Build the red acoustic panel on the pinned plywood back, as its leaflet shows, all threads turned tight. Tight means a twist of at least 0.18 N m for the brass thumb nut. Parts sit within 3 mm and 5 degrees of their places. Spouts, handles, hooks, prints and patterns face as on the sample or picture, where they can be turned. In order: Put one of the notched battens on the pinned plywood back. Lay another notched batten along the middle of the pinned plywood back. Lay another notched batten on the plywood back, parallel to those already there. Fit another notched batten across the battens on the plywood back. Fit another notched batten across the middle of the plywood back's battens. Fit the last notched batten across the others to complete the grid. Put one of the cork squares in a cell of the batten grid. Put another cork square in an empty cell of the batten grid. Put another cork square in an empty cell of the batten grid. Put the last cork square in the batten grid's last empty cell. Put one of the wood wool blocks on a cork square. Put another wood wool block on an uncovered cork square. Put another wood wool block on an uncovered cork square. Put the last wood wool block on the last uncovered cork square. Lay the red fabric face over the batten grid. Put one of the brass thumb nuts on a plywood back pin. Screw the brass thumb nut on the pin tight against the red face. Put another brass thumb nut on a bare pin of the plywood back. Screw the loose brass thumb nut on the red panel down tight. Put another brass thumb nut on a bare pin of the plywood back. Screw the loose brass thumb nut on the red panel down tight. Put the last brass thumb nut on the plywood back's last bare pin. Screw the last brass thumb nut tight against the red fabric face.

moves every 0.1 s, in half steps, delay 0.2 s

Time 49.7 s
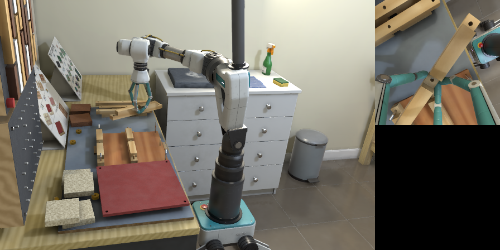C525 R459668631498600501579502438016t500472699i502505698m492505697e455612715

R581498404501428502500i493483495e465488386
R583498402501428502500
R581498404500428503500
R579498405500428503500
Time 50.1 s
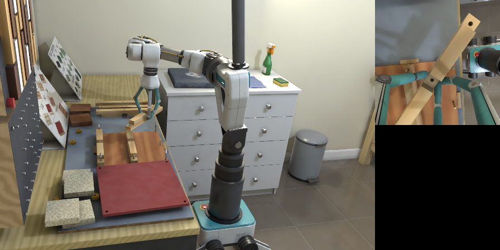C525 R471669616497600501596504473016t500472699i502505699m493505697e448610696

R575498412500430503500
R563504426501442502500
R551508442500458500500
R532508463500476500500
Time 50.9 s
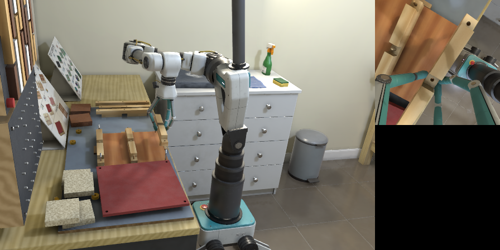C525 R487670596495600500597505524016t500472699i502505699m493505697e445609671

hold
R503504500503498500500
R503508500506496501500
R503514500508494501500
R503514497508492501500
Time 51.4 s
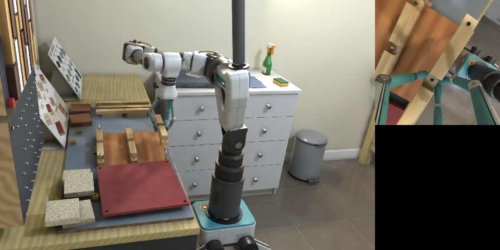C525 R487671596495600500597505525016t500471699i502505699m493505697e445610671

R503510497
hold
hold
hold
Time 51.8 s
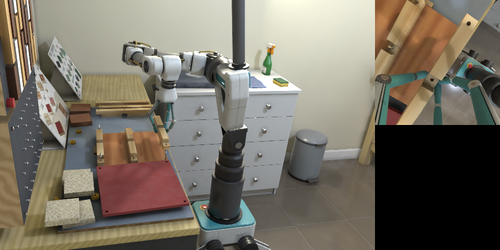C525 R487673596495600504596504529016t500471699i502505699m493505697e445610668

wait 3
R503500500
hold
Ri494484495m506491497
hold
R503498497
hold
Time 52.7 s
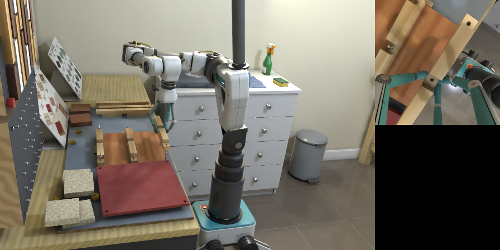C525 R487673597495600504596504529016t500471699i502505699m493505697e445611669

hold
R503500500499500498500
R503502500497500497500
R503504500
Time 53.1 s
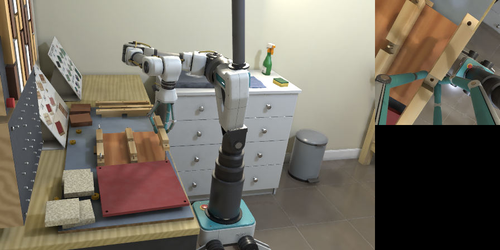C525 R487673596495600504596504529016t500471699i502504699m493505697e445611668

R503504500
hold
R504502499
R503502500
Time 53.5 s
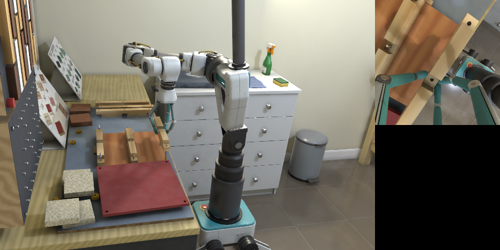C525 R487674597496600503596503529016t500471699i502504699m493505697e445612670

hold
R502502499
R500500497
R502500496
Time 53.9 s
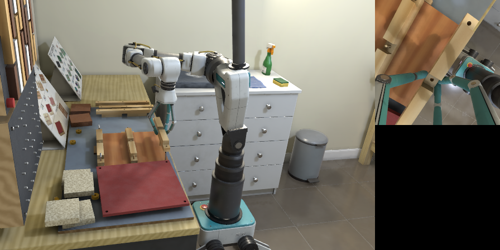C525 R487675597496600503596503529016t500471699i502504699m493504697e445612670

R503502497
R503504497
R503506500
hold
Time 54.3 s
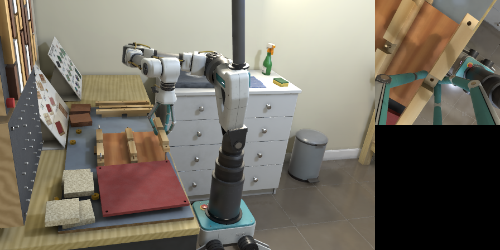C525 R487675596496600503596503529016t500471699i502504699m493504697e445613670

Ri494485495m506490496
hold
hold
R503508497
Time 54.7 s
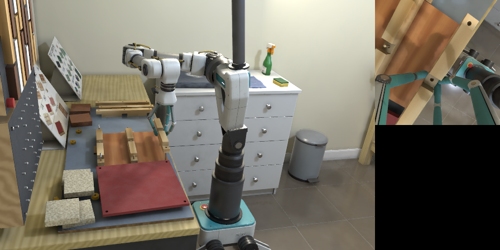C525 R487676597496600503596503529016t500471699i502504699m493504697e445613670

R503520497502500499500
R503532497
R502540499
R502540499
R502536499
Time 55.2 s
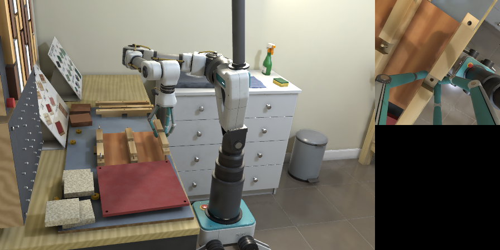C525 R487679597497600503596502529016t500471699i502504699m493504697e445616670

R503530497
R503524500t500512497i495491497m504493497
R503516500t500504499i499496499m502498499
Rt500499500i501500500m499500500
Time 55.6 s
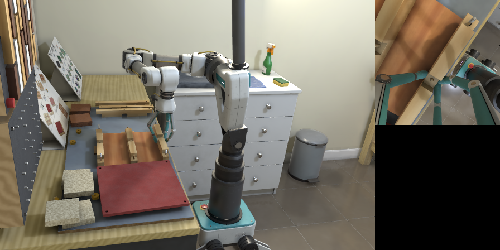C525 R487685596497600503596502529016t500471699i502504699m493504697e445619670

Rt500499500i501501500m499501500
R503498497t500499500i502501500m498501500
Rt500499500i502501500m498501500
Rt500495500i507503500m493504501
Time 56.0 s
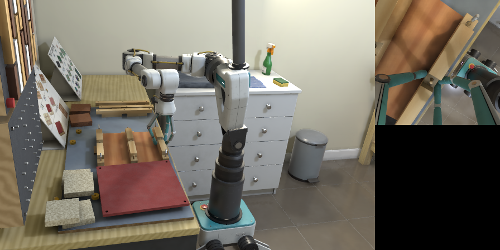C525 R487687597497600503596502529020t500468699i504506699m491506697e445619670

Rt500492500i515506500m486508501
Rt500494500i519508500m486508501
Rt500499500i515506500m491505501
Rt500503500m496502501
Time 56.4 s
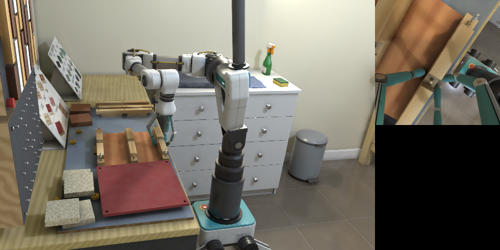C525 R487687597497600503596502529045t500461699i518512699m478513698e445619670

Rt500504500
Rt500504500
Rt500504500
Rt500504500
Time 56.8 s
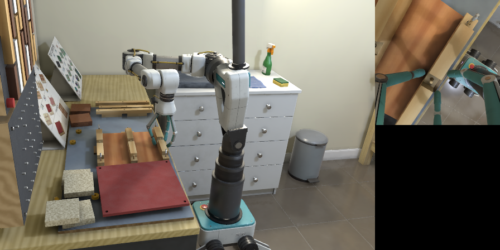C525 R487687597497600503596502529051t500465699i526515699m474515699e445619670

Rt500503500
Rt500502500
R502496499
R502476499
R503450500
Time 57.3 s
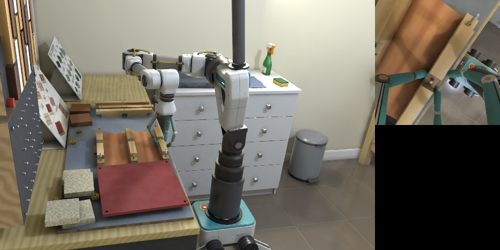C525 R487687597497600503596502529048t500469699i526515699m474515699e445619670

R497414505500498500500t500505499i495497499m506497499
R489394517500494500500t500510498i489493497m512493497e503438531
R466406547499474498500t500514496i483490495m517490495e507428583
R445434580500452497500t500496501i505503502m494503502e511450626
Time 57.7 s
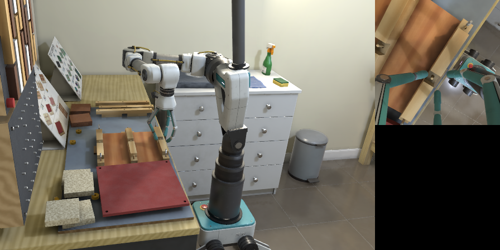C525 R487677597497600503595502530035t500475698i521512698m480512698e445614671

R425464607500436497500
R417482622500428497500m488507503
R412492626502426499500
R412498628502426499500
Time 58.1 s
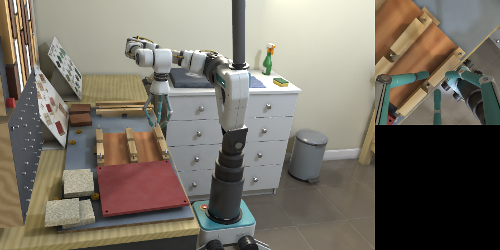C525 R477668611498600502584501555045t500471699i525514700m475514700e448608692

R412498626502426499500
R411498627502426499500
R411498627502426499500
R411498627500426500500e581516628
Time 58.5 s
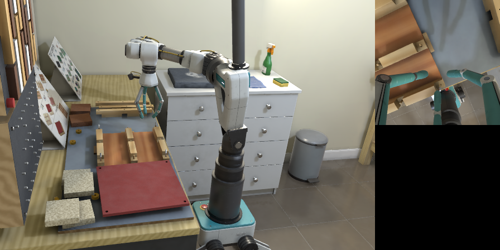C525 R463668631498600501556500583046t500471699i525515700m474515700e456613716

R411498627502426499500e581512615
R411498627500426500500
R411498627502424499500
R414500624502426499500
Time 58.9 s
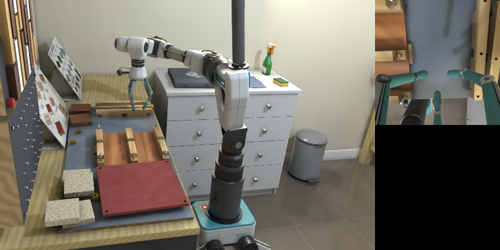C525 R449668651499600500521500598046t500471699i525515700m474515700e468616735

R423512611502432499500
R436528592500444500500
R458542562501462502500
R475550536501478502500
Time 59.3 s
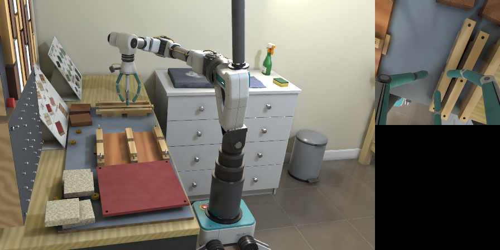C525 R436670669501600500485500599046t500471699i525515700m474515700e477618744

R490540513
hold
hold
hold
